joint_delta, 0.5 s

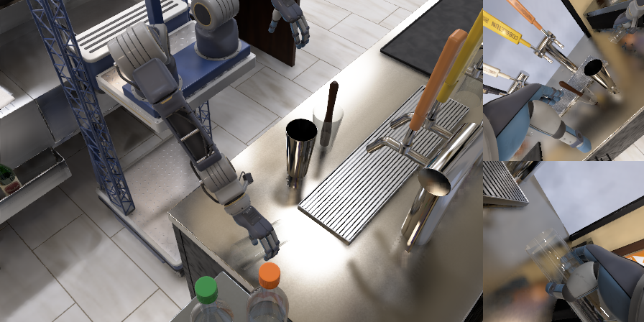R joints 40 51 27 99 -1 -15 -35, 816 -319 59, 25 -12 -96, 97 4 25, 43, tips 13 14 104, 17 72 105, 3 68 105, -10 69 102. L joints 2 -19 9 132 -3 30 10, 532 82 316, 0 0 -100, -100 0 0, 81, tips 13 10 103, 18 -89 104, 3 -89 105, -11 -90 102. Torso joints 655. Camera 1178 -746 1059, -45 45 -77, 72 69 -2

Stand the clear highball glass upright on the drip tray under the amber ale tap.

R494475511529485476493485t504542482i500476497m501484496r501492499 L500500500500500500500500
